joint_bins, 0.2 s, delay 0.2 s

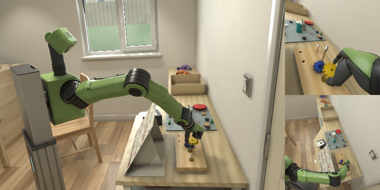R joints -47 119 90 8 129, 529 -448 97, 4 19 -98, 100 -6 2, 30, tips 15 17 124, 15 79 125, 6 45 62, -10 43 55. Torso joints 624. Base. Camera -276 -1227 737, 52 79 -32, 82 -57 -6

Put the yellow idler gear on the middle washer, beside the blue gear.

128 128 129 127 128 40 128 128 128 128 128 128 128 128 128 128 128 128 128 128 128 128
